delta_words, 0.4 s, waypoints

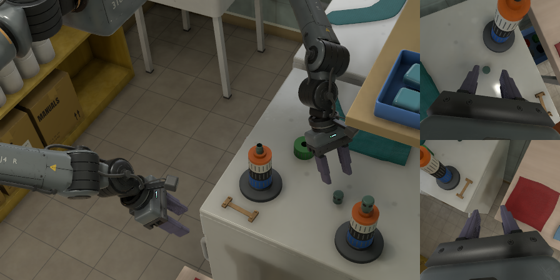R -154 986 637, 53 85 5, 9 0 -100, 46. L 209 1039 781, 20 87 -44, -90 0 -43, 47. Base. Camera 1991, -7 75 66, 100 9 0

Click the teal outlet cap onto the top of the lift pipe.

R left 1 tipaway 0 L right 9 down 60 near 6 tipaway 1 ccw 1 B500500500
